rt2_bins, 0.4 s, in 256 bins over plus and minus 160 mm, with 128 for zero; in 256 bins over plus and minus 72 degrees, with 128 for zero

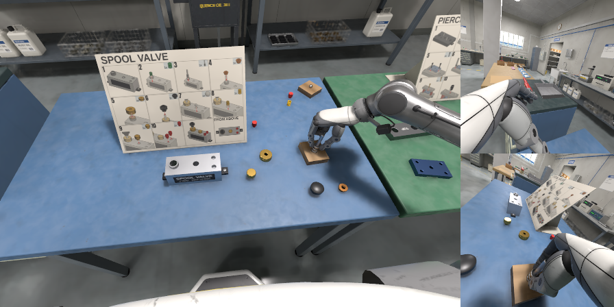R 513 -322 52, -11 11 -99, 52 85 4, 7, tips 16 32 134, 17 62 136, 7 48 72, -11 44 63. L 413 513 331, 75 6 -66, -7 -98 -18, 104, tips 9 10 133, 25 -112 135, 6 -113 135, -11 -113 131. Base. Head -6 54. Camera 126 -7 578, 58 -6 -81, -10 -100 0

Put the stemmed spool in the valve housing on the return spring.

0 124 172 162 128 128 138 255 128 128 128 128 128 128 128 129 125 128 129 127 128 128 128 128 128 128 0 128 128 128 128 128 128 128 128 128 128 128 128 128 128 128 128 128
